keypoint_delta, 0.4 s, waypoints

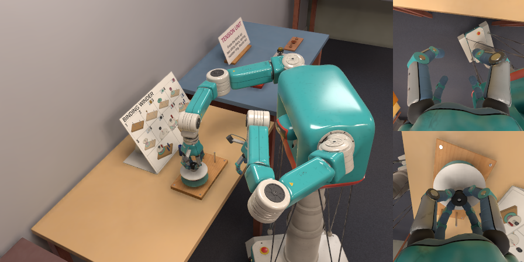R -91 1117 1181, 0 100 0, -54 0 84, 23, tips 0 -18 123, 21 0 123, 0 18 123, -16 0 123. L 121 1007 1029, -8 100 3, -36 -6 93, 69, tips 0 41 123, 41 0 123, 0 -41 123, -41 0 123. Base. Camera 1216, -4 62 78, 100 7 0

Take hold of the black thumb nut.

R498499500467501511531500492t500510496i486500495m500488495r512500494 L500500500498500504501501496t500500500m500500500r500500500 B500500500
